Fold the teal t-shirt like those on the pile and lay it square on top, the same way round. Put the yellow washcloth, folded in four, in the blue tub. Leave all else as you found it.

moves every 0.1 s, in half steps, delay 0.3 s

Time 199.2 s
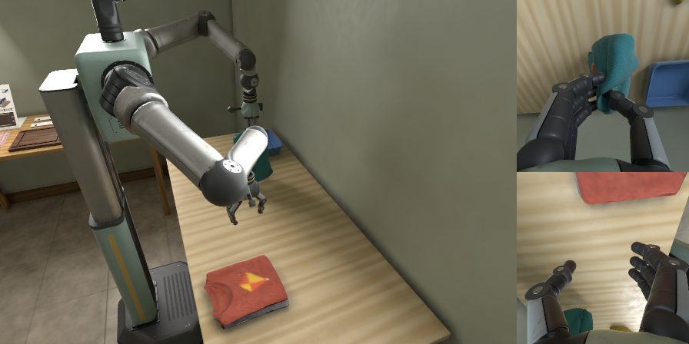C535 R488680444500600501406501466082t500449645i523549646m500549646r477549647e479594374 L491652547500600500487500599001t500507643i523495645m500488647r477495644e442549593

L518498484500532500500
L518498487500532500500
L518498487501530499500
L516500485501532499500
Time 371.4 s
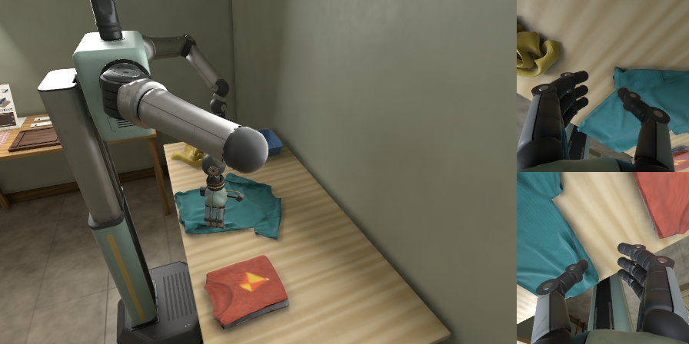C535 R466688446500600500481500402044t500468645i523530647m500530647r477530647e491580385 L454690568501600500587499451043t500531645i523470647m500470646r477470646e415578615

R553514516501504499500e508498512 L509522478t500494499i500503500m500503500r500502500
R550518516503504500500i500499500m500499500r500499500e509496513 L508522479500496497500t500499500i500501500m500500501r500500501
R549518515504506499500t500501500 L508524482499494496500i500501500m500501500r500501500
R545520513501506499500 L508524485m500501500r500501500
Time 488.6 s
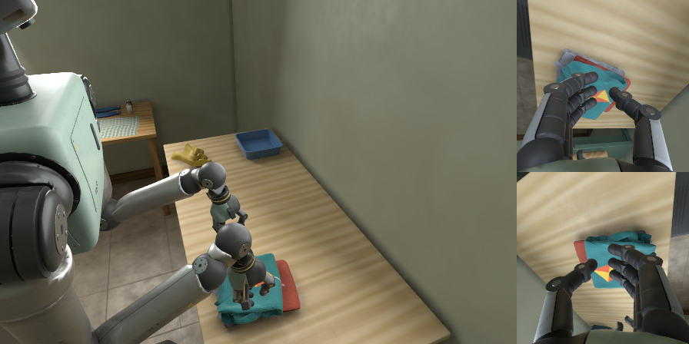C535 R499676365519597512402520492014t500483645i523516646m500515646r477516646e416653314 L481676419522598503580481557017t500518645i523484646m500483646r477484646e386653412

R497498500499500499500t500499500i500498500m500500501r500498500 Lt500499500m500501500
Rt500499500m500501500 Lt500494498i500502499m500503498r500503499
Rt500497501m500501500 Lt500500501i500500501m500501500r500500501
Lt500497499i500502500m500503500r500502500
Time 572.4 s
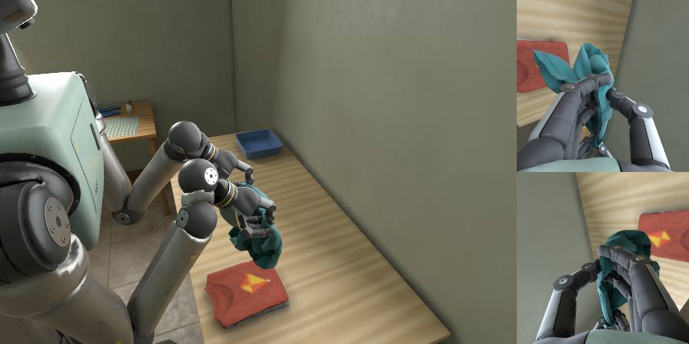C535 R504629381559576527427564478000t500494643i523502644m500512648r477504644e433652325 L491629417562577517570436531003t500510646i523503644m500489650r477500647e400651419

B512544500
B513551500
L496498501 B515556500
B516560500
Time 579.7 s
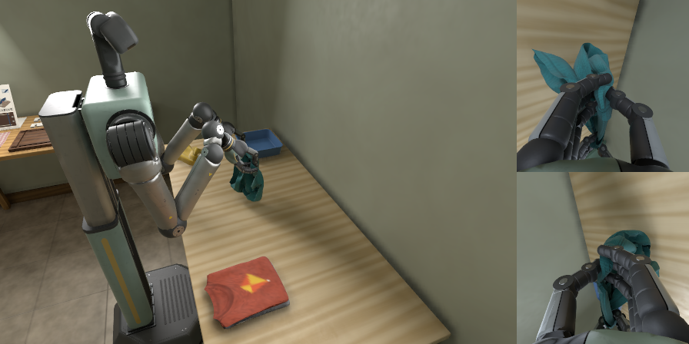C535 R494661493559576527427564478000t500494643i523502644m500512648r477504644e423684435 L481661529562577517570436531003t500510646i523503644m500489650r477500647e390684530

R472520490498500504500 L472520490500500503500
R462534486500500506500 L461532487498500504500
R458540484498498507500 L458540487498500507500
R464538487497498508500 L464538490497502508500
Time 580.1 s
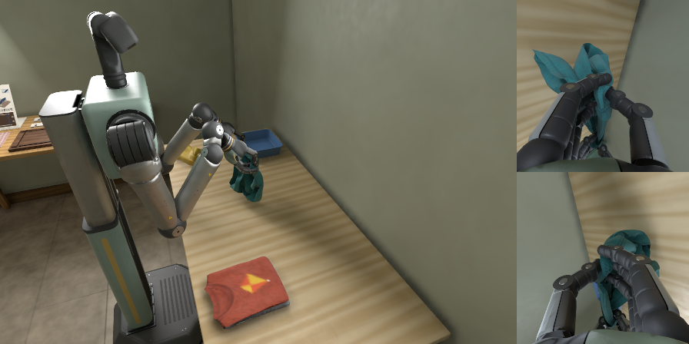C535 R492663493558577526426564478000t500494643i523502644m500512648r477504644e421685433 L479663528561577516571437531003t500510646i523503644m500489650r477500647e387684531

R473532492497500508500 L473532492497502508500
R485524495498500507500 L485524495498500507500
R493516498498498507500 L493516498498500507500
R508506503497498506500 L507506505497500506500
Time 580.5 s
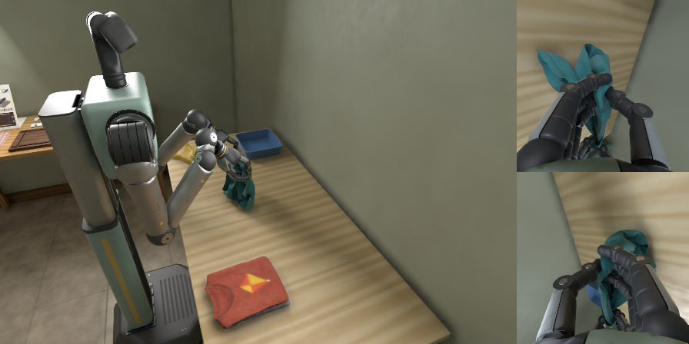C535 R484671490554580526423559476000t500494643i523502644m500512648r477504644e414686426 L471671526558580515574441532003t500510646i523503644m500489650r477499647e377686531

R524500508498500504500 L521500508
R539498513 L538498514499500501500
R547500519500500503500 L549498517500500503500
R553498519497500503500 L553498519500500503500
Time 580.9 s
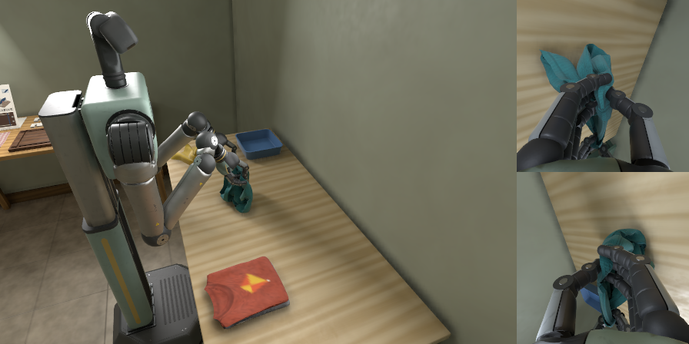C535 R484674490550583525421555475000t500494643i523502644m500512648r477504644e413685430 L471674526554583513577445532003t500510646i523503644m500489650r477500647e378685529

R552498520497500503500 L552500520498500504500
R546502517497500506500 L546502517497500506500
R540506514498500510500e533490535 L540506514497502508500e546488493
R539514513497498511500e536490524 L538512514495502513500e542490504
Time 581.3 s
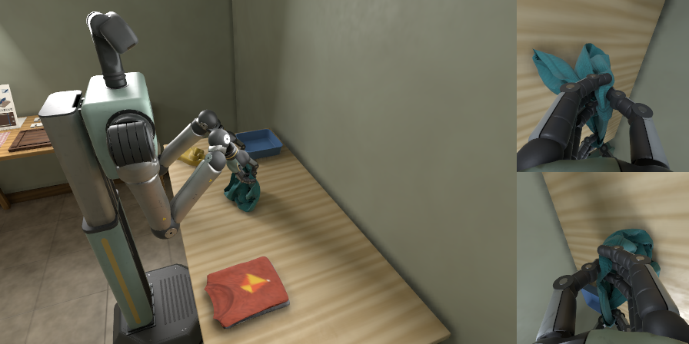C535 R495674494548585524419553474000t500494643i523502644m500512648r477504644e421684438 L482674530552585513578447533003t500510646i523503644m500489650r477500647e389684527

R538520514495498513500e540490514 L538520514495500513500e540490514
R538524514494500514500e541490511 L538524514495500513500e536490518
R536526513495500513500e536488516 L536526513495502513500e535488517
R535526511495500513500e535486517 L533526513494502514500e536488516
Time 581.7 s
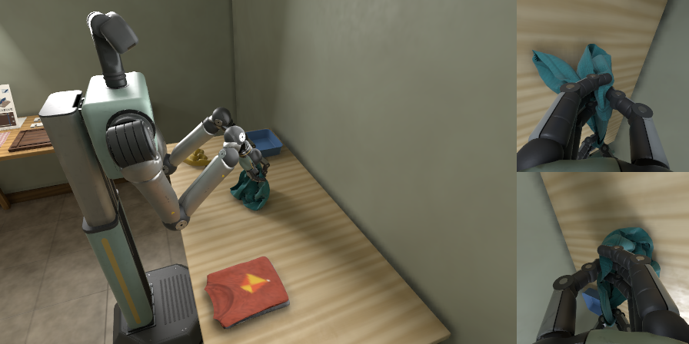C535 R505677498541589522416546472000t500494643i523502644m500512648r477504644e428682444 L491677533545589510583455533003t500510646i523503644m500489650r477500647e398682528

R532526511495498515500e539486516 L532526511494500514500e538486514
R532528511494498517500e540484514 L532526511495500515500e539484513
R532530511494500517500 L531528513495502515500e539482513
R529532511495500515500 L531532513494502517500e539480507
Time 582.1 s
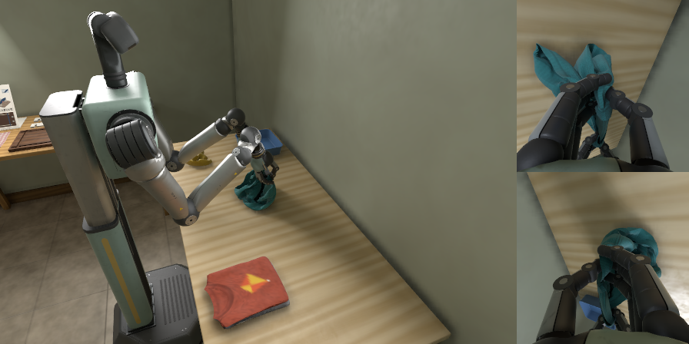C535 R513683501530594518411535470000t500494643i523502644m500512648r477504644e436679447 L500683536535594505587465534003t500509646i523503644m500489650r477500647e406679531

R526532511495498515500t500508496 L529534511494500517500
R525532509494498517500m500488496 L525534509494500517500
R527534508494498517500 L524534508494502517500
R524538508494500517500 L522536509494502517500
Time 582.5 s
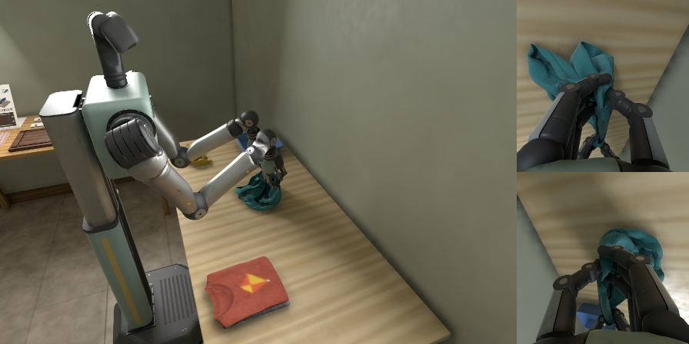C535 R520690503518597514408522468000t500494643i523502644m500512648r477504644e443675452 L507690539523597501591478535002t500509645i523503644m500489650r477500646e415675532

R521538508492500518500 L521538508492502518500
R521540508492498518500 L520540506494500520500
R520540506494498520500 L518540508494500520500
R515540505494498520500 L515540508492502518500r500505497
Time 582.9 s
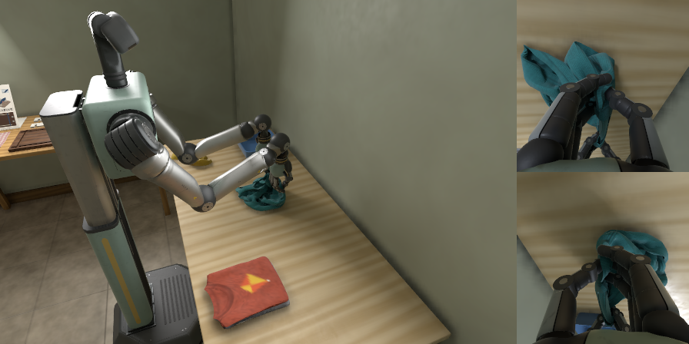C535 R525699505504599509406507466000t500494643i523502644m500512648r477504644e451670456 L512699541509599496594493535002t500509645i523503644m500488650r477500646e423670532

R513540505492498518500 L514540506492502518500
R511538503494500517500 L511538503494502517500
R510534502495500513500 L508534503497500514500
R504526502495500510500 L504526502497500511500
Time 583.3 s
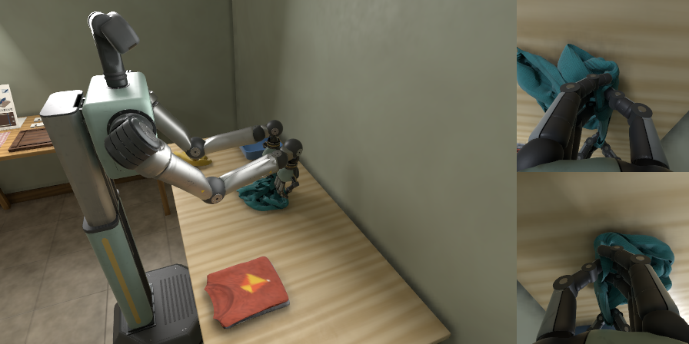C535 R529708507489599503407491465000t500494643i523502644m500512648r477504644e459663460 L516708542494599490594509534002t500508645i523503644m500488650r477500646e432662535

R503518500497500508500 L500518503498500507500
R499508499 L497510500
L497506500500500500500
hold
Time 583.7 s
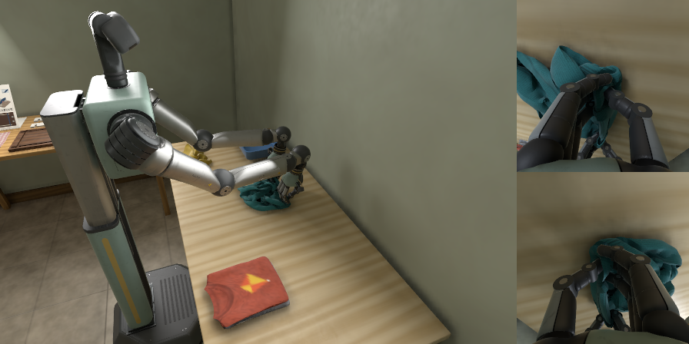C535 R531715507479598499408480465000t500494643i523502644m500512648r477504644e466656461 L518715543483598487592520533002t500508645i523504644m500488650r477501646e438656537

Li500501500
R500500500
hold
hold
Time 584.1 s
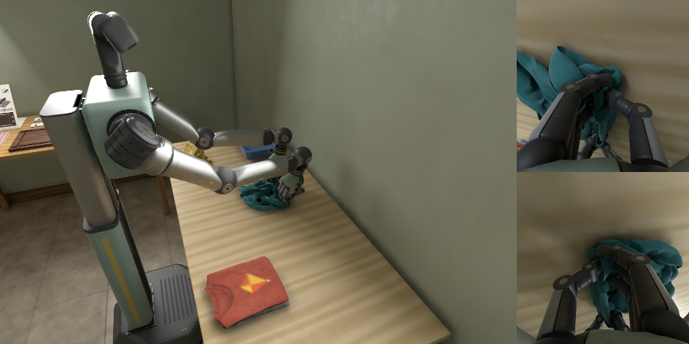C535 R531716507478598499409479465000t500494643i523502644m500512648r477504644e466656461 L518716543483598487592521533002t500508645i523504644m500488650r477501646e438655537

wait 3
L496500501r500504498
L496498501t500496496i500492501m500509495r500496500
Lt500511499i500483502m500494496r500483501
Lt500521500i500470503m500484497r500479501
L496500498t500523501i500473502m500483498r500474501
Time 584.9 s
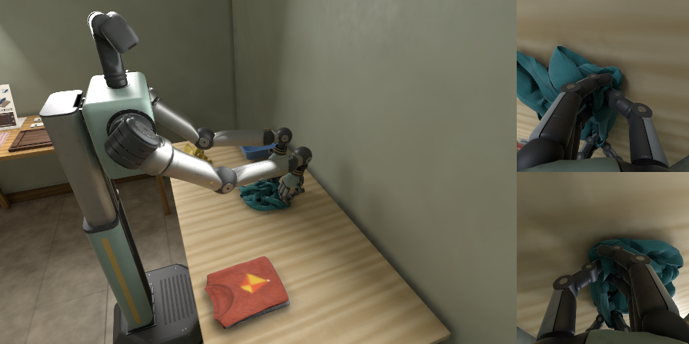C535 R531716507478598499409479465000t500494643i523502644m500512648r477504644e466656461 L518715543483598487592521533002t500508645i523504644m500488650r477500646e438656537

Lt500521501i500475501m500484499r500476500
Lt500511500i500484499m500489498r500481499
Lt500503500i500495500m500493499r500487499
Lt500499500i500501500m500498500r500495500
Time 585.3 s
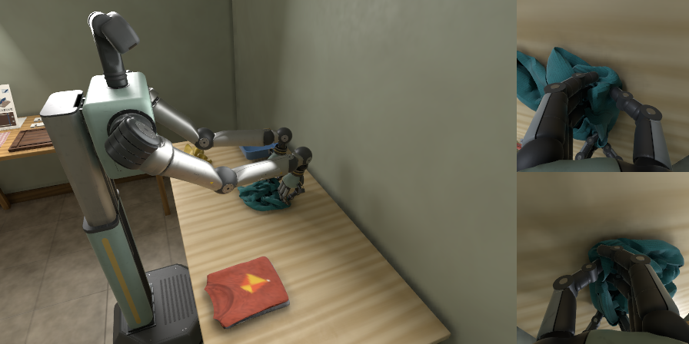C535 R531716508478598499409479465000t500495643i523502644m500512648r477504644e466656461 L518715543483598487592521533034t500526645i523477647m500474647r477478647e438656537

L497498497t500493499i500505500m500504501r500505500
Lt500489497i500507499m500508500r500510500
Lt500487497i500507499m500509500r500511500
Lt500490497i500506499r500508499
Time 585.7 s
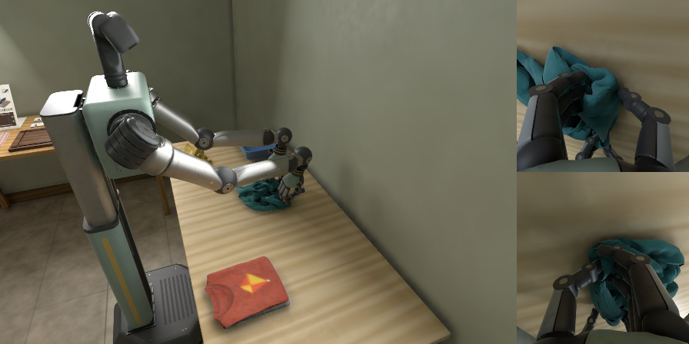C535 R531716507478598499409479465000t500495643i523502644m500512648r477503644e466656461 L518715543483598487592521533048t500532645i523469646m500467646r477464646e438656537

Lt500495500i500504500m500504500r500505500
Lt500499501r500503500
L499496501t500501501
L501482504502500493500t500505501i500498500m500499500r500499500
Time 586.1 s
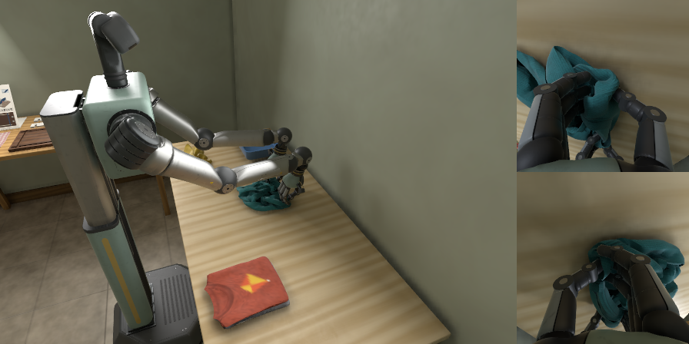C535 R531716507478598499409479465000t500495643i523502644m500512648r477503644e466656461 L518715543483598487592521533027t500520642i523476645m500475646r477475645e438656537

L502468509505500485500t500506502i500498501r500498501
L498454515508498479500t500510502i500494501m500495501r500494501
L495444521509498475500t500506502i500497501m500498501r500497501
L486446524508498476500t500507500i500495500m500495500r500495500
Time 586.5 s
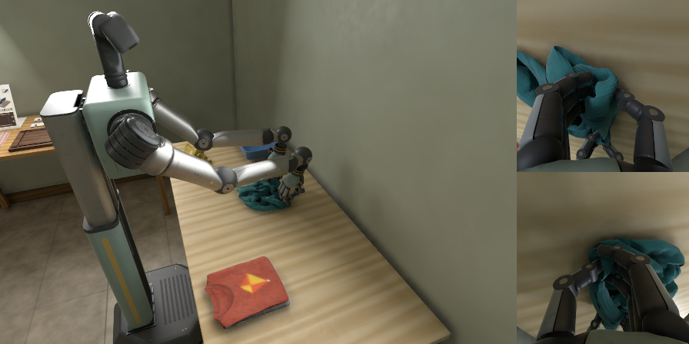C535 R531716508478598499409479465000t500495643i523502644m500512648r477503644e466656461 L519712544488599488593515533030t500523644i523476646m500475646r477476646e436658537

L475452529506498480500t500502500i500499500m500499500r500499500e472526493
L462458532506500486500t500505500i500496500m500496500r500496500
L452458536505500487500t500502500i500498500m500498500r500499500
L440460542503500489500t500505500i500495500m500495500r500495500
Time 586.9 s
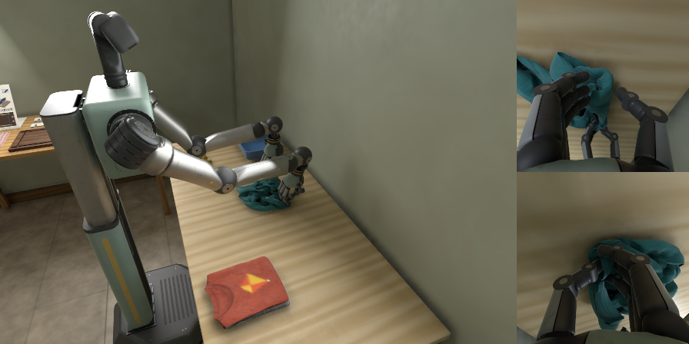C535 R531716507478598499409479465000t500495643i523502644m500512648r477503644e466656461 L516701549506600494594497535041t500530645i523471647m500471646r477471647e428666535

L433462546503498489500t500502500i500498500m500498500r500498500
L427466545506498489500t500505500i500496500m500496500r500496500e453530502
L425470545506500489500t500502500i500498500m500499500r500498500e447530511
L423474544503500489500t500505500i500495500m500495500r500495500e447528508
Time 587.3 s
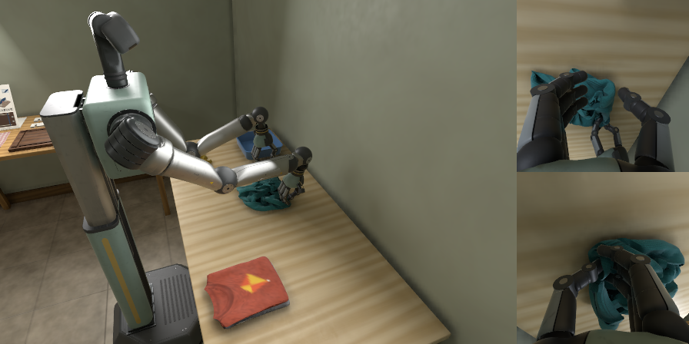C535 R531716508478598499409479465000t500495643i523502644m500512648r477503644e466656461 L505692558515599497593487535048t500534645i523468647m500468647r477468647e419672532

L442482532503500492500t500507500i500493500m500493500r500493500e465516500
L473494515
hold
hold
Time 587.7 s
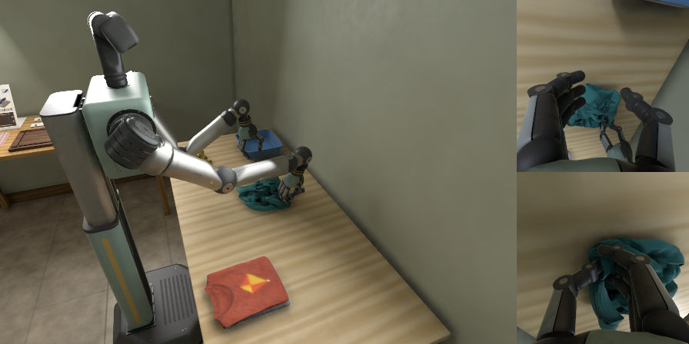C535 R531716508478598499409479465000t500495643i523502644m500512648r477503644e466656461 L490687568524597501591478535056t500538645i523463647m500464647r477463647e408678532

L499498499500498500500
hold
hold
L499498499
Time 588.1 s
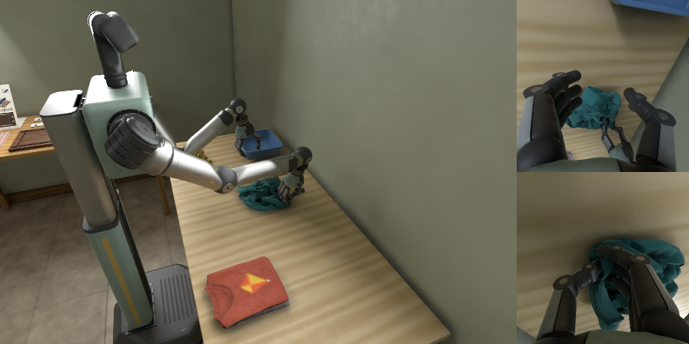C535 R531716508478598499409479465000t500495643i523502644m500512648r477503644e466656461 L490687568523597501591478535064t500542645i523460646m500460647r477460646e408678532

R499500499 L499494499
Re506484500 L499486499e503488503
R497500497e507474499 L499478499e501478501
Re509466498 L499472499e501470501
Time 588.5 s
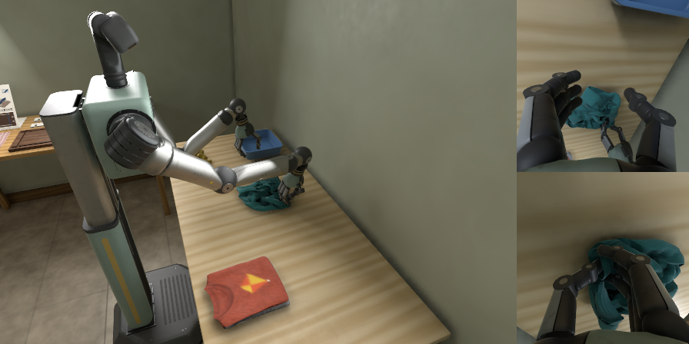C535 R531716508478598499409479465000t500495643i523502644m500512648r477503644e466656461 L489687568523597501591478535064t500542645i523460646m500460647r477460646e408678532

Re510460499 L499470499e501468501
Re513452499 L499464499e503462503
Re513448499 L499460499e503460503
Re514444501 L499458499e503458503
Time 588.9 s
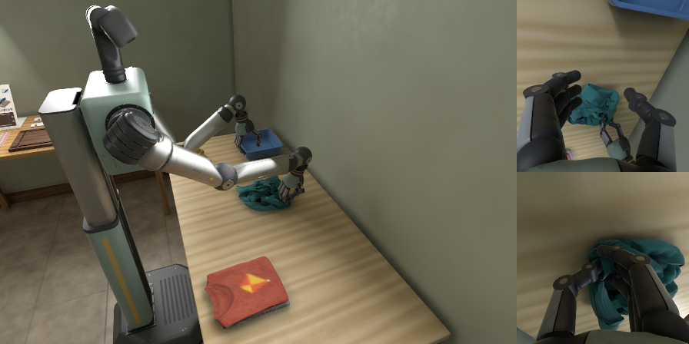C535 R531716507478598499409479465000t500495643i523502644m500512648r477503644e467650461 L489681568524597501591478535064t500542645i523460646m500460647r477460646e408673532

Re515442502 L499460499e503458503
Re518440502 L499462499e501462501
Re520440504 L497464500e503464503
R497498500501500499500e520444506 L499468499e503468503
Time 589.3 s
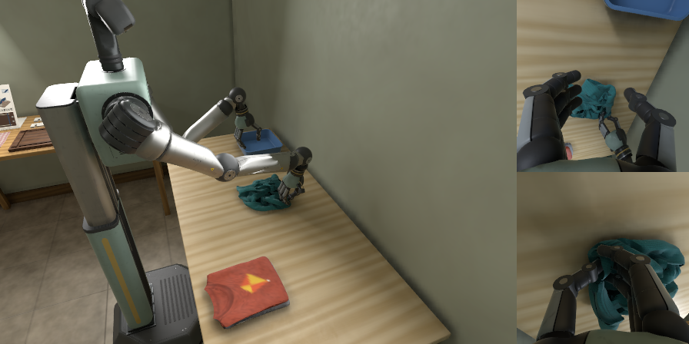C535 R531716507478597499409479465000t500495643i523502644m500512648r477503644e469639461 L489673568523597501591478535064t500542645i523460646m500460647r477460646e408664532

R499496499e520450506 L499474499e503474503
R497496497e517458506 L499480499e503482503
Re513472505 L497486500e503488503
hold
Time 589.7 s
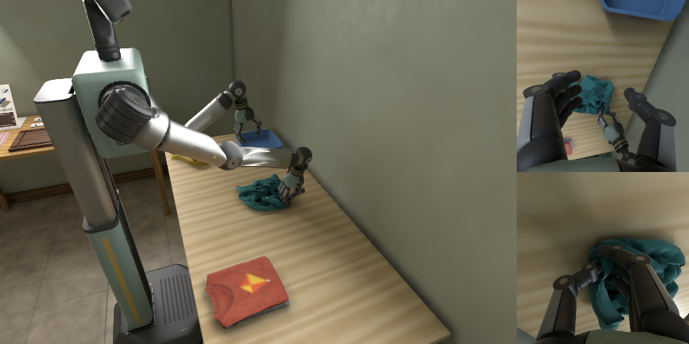C535 R531716508478598499409479465000t500495643i523502644m500512648r477503644e472628461 L490666568523597501591478535064t500542645i523460646m500460647r477460646e408657532

hold
hold
R494496497 L493512487501504501500t500499500i500501500m500501500r500501500
L485528475504506502500t500498500i500502500m500502500r500502500
L479546462506508503500i500501500m500501500r500501500
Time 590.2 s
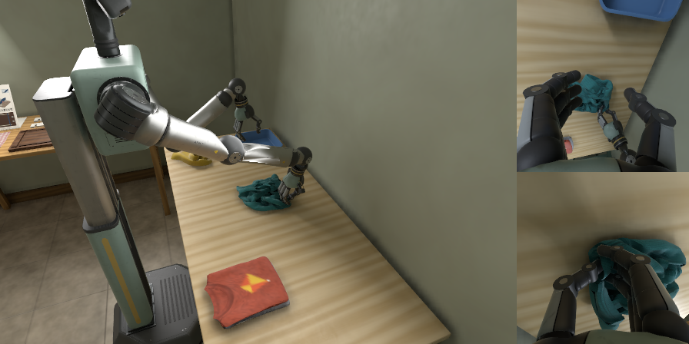C535 R531716508478598499409479465000t500495643i523502644m500512648r477503644e473626462 L489665568523597501591478535064t500542645i523460646m500460647r477460646e408656532

L475556455507508502500t500494500i500503500m500503500r500503500
L472562449507510502500t500497500
L471562451507512505500t500495500i500505500m500505500r500505500
L471560451504514507500t500499500i500501500m500501500r500501500
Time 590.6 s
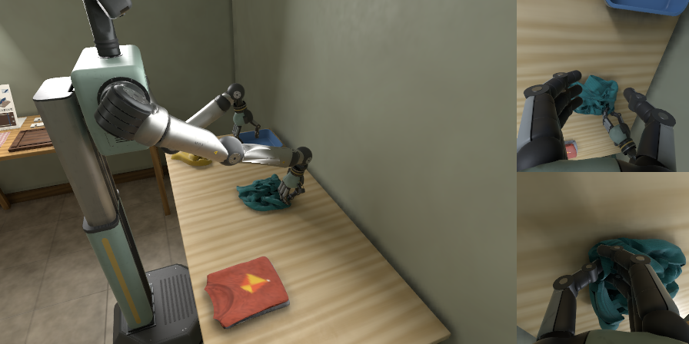C535 R531716508478598499409479465000t500495643i523502644m500512648r477503644e473626462 L486672562522598503593478530062t500541645i523461647m500461647r477461646e398659530

L471560448501516510500t500495499i500502500m500502500r500502500
L470560446498518515500t500499500
L471556448495520518500t500498500
L472552452495520518500t500493499i500504499m500504499r500504499
